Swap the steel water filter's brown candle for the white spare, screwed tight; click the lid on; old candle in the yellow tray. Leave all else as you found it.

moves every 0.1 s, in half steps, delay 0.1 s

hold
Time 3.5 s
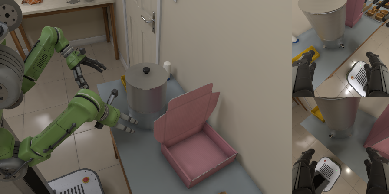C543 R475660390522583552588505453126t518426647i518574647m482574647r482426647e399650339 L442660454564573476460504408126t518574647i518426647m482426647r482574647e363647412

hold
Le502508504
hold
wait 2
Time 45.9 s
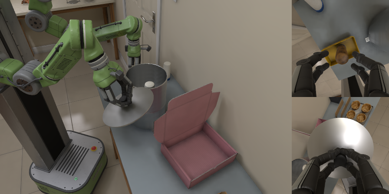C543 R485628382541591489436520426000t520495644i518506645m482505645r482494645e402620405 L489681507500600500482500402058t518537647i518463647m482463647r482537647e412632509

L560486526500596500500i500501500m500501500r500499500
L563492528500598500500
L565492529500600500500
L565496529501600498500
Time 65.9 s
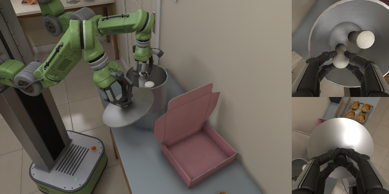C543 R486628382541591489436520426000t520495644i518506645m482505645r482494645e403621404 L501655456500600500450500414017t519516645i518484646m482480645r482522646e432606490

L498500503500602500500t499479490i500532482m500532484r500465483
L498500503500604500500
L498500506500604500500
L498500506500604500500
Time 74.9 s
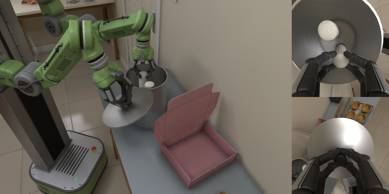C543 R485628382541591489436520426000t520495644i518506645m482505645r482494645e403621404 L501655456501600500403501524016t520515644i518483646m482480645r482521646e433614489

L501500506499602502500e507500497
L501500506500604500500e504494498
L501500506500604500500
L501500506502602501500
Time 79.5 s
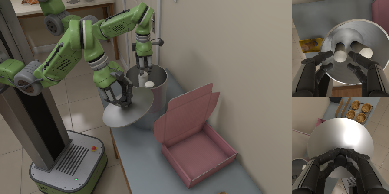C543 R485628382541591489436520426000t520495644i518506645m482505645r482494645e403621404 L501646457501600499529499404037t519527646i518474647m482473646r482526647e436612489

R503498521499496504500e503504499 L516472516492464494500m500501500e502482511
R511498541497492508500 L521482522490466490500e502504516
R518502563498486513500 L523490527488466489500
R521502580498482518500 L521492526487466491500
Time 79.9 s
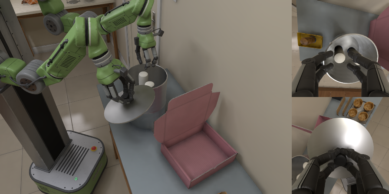C543 R488629390536593490440515422000t520495644i518506645m482505645r482494645e406618407 L506642460508599493553490416036t519526646i518474647m482474646r482526647e436611492

R523506591497480519500 L520492528487466491500
R524506596498478521500 L517492531487466491500
R526504597501478520500 L515492535487466491500
R525502595501478520500 L513492538490466490500
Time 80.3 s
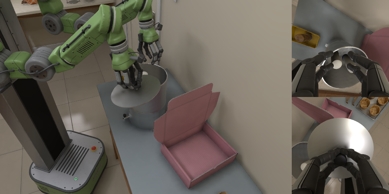C543 R493631408523597493450506414000t520495644i518506645m482505645r482494645e411612413 L510641466516598486570479432036t519526646i518474647m482474646r482526647e435614495

R525502595502478518500 L511490541491466492500
R524502596503478517500 L509488547491466492500
R525502595503478517500 L502486557494464491500
R526504593504480515500 L496484567497464491500
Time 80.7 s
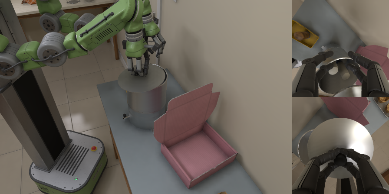C543 R500632432507600497466500406000t520495644i518506645m482505645r482494645e424599424 L514638478527595485585469457036t519526646i518474647m482474646r482526647e431617501

R521512582505484511500 L488482581503468488500
R517524564504488508500 L480484593509472487500
R509528537502492504500 L480488590510478485500
R502526516 L487496580508484484500
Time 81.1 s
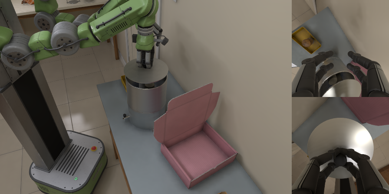C543 R504636446500600499475499403000t520495644i518506645m482505645r482494645e431596430 L512635495538592494589462474036t519526646i518474647m482474646r482526647e425620505

R499516502 L494502562505488486500
L501504542501492488500
R498500496503500499500 L504502519
L499500504
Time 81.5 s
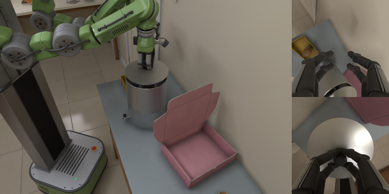C543 R504639447500600500476500403000t520495644i518506645m482505645r482494645e431598431 L512636508547588499586454480036t519526646i518474647m482474646r482526647e420626509

R497498498
hold
hold
hold
R495496497 L497500498
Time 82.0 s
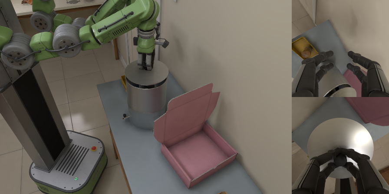C543 R504640447500600500476500403000t520495644i518506645m482505645r482494645e431598431 L512636508547588500586454480036t519526646i518474647m482474646r482526647e420626509

R495496497
hold
hold
R496506499
R494512498
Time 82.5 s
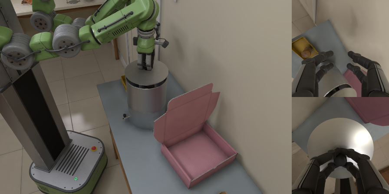C543 R504639447500600500476500403000t520495644i518506645m482505645r482494645e431598431 L512636508547588500586454480036t519526646i518474647m482474646r482526647e420626509

R495514497
R497512498
R497514498
R496512499
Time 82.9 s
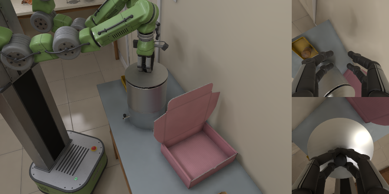C543 R504643447500600500476500403000t520495644i518506645m482505645r482494645e431601431 L512636508547588500586454480036t519526646i518474647m482474646r482526647e420626509

R496510499
R497510498
R497514498
R497520498
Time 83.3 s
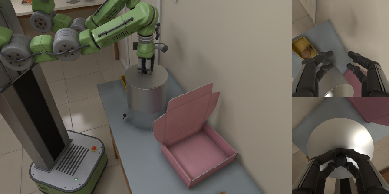C543 R504645447500600501476501403000t520495644i518506645m482505645r482494645e431602431 L512636508547588500586454480036t519526646i518474647m482474646r482526647e420626509

R497526498
R497532498
R497536498
R497540498
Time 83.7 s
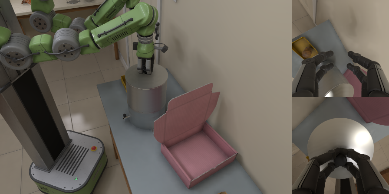C543 R504645447501600501476501403000t520495644i518506645m482505644r482494644e431602430 L511636508547588500586454480036t519526646i518474647m482474646r482526647e420626509

R497540498
hold
hold
R497526498t499516490i500472482m500472482r500529482
R497512498t499494500i500498497m500497497r500503497
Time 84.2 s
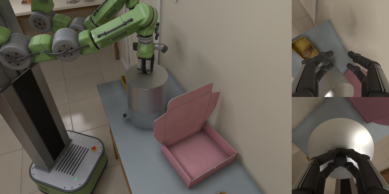C543 R504645447501600501476501403000t520495644i518506644m482505644r482494644e431602430 L511636508547588500586454480036t519526646i518474647m482474646r482526647e420626509

R496506499t499468503i500530503m500530503r500470503
R496502499t499463504i500542503m500543503r500458503
Rt499455503i500548502m500548502r500452502
R494504498t499471498i500541497m500542497r500460497 L496498499
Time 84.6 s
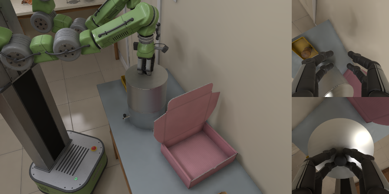C543 R504644447500600501476501403047t519466647i518528647m482528647r482469648e431602431 L512636508547588500586454480036t519526646i518474647m482474646r482526647e420626509

R493504496t500490499i500530495m500531495r500487498
R496494495t500502500i500507499m500511498r500501500
R496474495i500493502m500493502r500508502
R495454497i500487503m500487503r500506501
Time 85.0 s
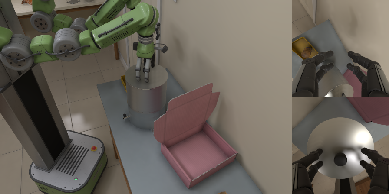C543 R504645447500600500476500403097t519449646i518562644m482562643r482446646e431602431 L512636508547588500586454480036t519526646i518474647m482474646r482526647e420626509

R490442493501502491500i500490502m500488502
R487440484501504481500e469490489 Le503502499
R480450472504504473500
R473460462504504469500
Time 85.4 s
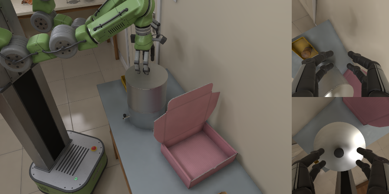C543 R503632444510599501475504403082t519452647i518549647m482549646r482452647e424600428 L512636508547588499586454480036t519526646i518474647m482474646r482526647e420626509

R464466454504506469500i500499500
R460462451504508469500
R463462455505506472500
R467464460505504475500
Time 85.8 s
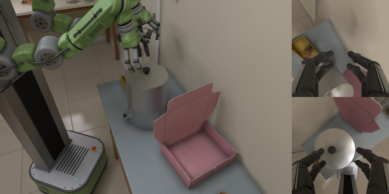C543 R496624435534594504472514405081t519452647i518548647m482548646r482452647e411610423 L512636508547588500586454480036t519526646i518474647m482474646r482526647e420626509

R475472469503504481500
R483482479502504487500
R491492489
hold
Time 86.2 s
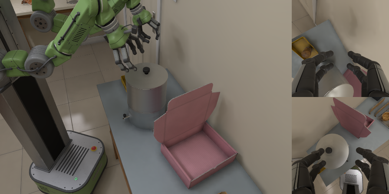C543 R492618429547588505472520406081t519452647i518548647m482548646r482452647e406614420 L512636508547588500586454480036t519526646i518474647m482474646r482526647e420626509

hold
hold
hold
hold
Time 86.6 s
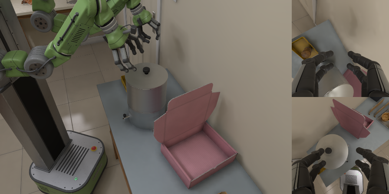C543 R492618429547588505472520406081t519452647i518548647m482548646r482452647e406615420 L512636508547588500586454480036t519526646i518474647m482474646r482526647e420626509

hold
R497500501
hold
hold
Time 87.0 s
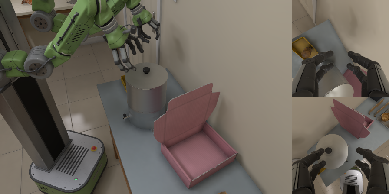C543 R492618429547588505472520406081t519452647i518548647m482548646r482452647e406615420 L512636508547588500586454480036t519526646i518474647m482474646r482526647e420626509

hold
hold
hold
hold
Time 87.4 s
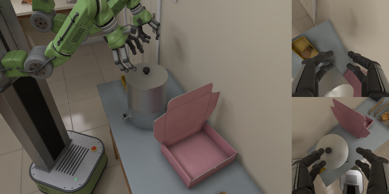C543 R492618429547588505472520406081t519452647i518548647m482548646r482452647e406615420 L512636508547588500586454480036t519526646i518474647m482474646r482526647e420626509

done
